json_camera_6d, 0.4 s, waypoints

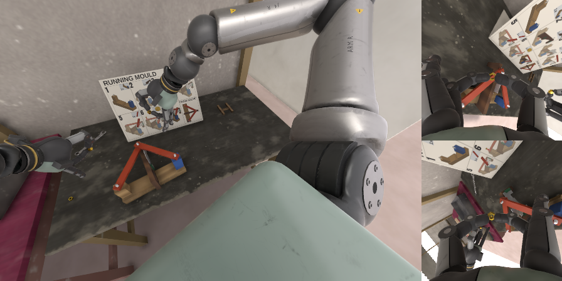R -218 -103 505, -66 38 65, 72 58 38, 7, tips 0 -13 128, 23 84 143, 0 11 131, -23 77 145. L -399 27 461, 1 -7 100, 51 -86 -7, 7, tips 0 14 129, 23 -90 138, 0 -11 131, -23 -91 139. Base. Camera 587, 0 -62 -79
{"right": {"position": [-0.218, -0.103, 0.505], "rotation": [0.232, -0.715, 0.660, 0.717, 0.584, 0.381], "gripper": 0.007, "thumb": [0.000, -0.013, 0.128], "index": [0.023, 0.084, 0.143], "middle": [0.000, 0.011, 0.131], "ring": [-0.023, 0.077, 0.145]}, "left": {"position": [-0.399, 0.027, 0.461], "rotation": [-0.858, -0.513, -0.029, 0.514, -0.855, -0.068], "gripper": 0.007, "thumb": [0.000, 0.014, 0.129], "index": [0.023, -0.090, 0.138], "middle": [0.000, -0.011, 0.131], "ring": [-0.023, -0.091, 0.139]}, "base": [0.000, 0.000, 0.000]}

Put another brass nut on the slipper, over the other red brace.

{"right": {"position": [-0.203, -0.089, 0.514], "rotation": [0.083, -0.807, 0.585, 0.787, 0.413, 0.458], "gripper": 0.000, "thumb": [0.000, -0.008, 0.125], "index": [0.023, 0.088, 0.140], "middle": [0.000, 0.002, 0.126], "ring": [-0.023, 0.077, 0.145]}, "left": {"position": [-0.398, 0.028, 0.459], "rotation": [-0.947, -0.320, 0.006, 0.320, -0.946, 0.044], "gripper": 0.000, "thumb": [0.000, 0.012, 0.128], "index": [0.023, -0.090, 0.138], "middle": [0.000, -0.007, 0.129], "ring": [-0.023, -0.095, 0.135]}, "base": [0.000, 0.000, 0.000]}
